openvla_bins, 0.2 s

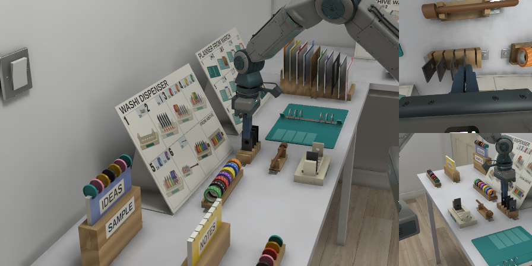R 140 3 1694, 1 92 39, -35 37 -86, 2. Camera 1515, -1 -92 -38

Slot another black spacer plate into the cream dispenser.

129 106 118 128 128 128 0
